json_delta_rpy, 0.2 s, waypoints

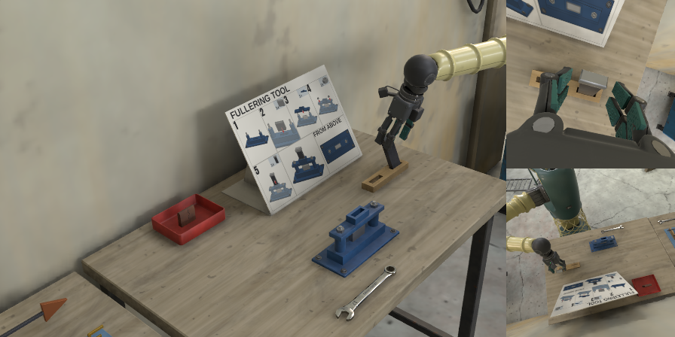R 713 -292 109, 30 -8 -95, -26 -97 0, 70. Base. Camera 223 1330 988, 44 -74 -50, -87 -48 -5

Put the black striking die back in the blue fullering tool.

{"arm": {"position": {"x": 4.5, "y": -1.1, "z": -14.1}, "rotation": {"roll": 0.1, "pitch": -0.1, "yaw": 0.0}}}
